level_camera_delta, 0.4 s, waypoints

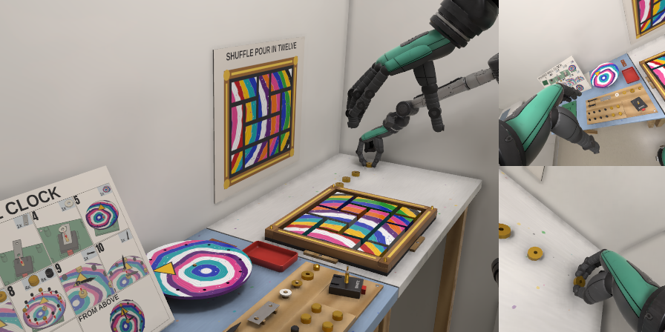R 406 560 1727, 0 100 0, -83 0 56, 16, tips 15 31 124, 24 61 125, 6 63 126, -10 40 63, -21 40 57. L 217 188 781, 0 100 0, 96 0 -28, 96, tips 15 12 123, 21 -106 124, 4 -106 125, -13 -107 122, -28 -104 102. Base. Camera 574, 0 32 95, 100 -1 0

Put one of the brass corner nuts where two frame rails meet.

R490458485500497501485t502522492i498490497m500489495r500500495l500501497 L500500500
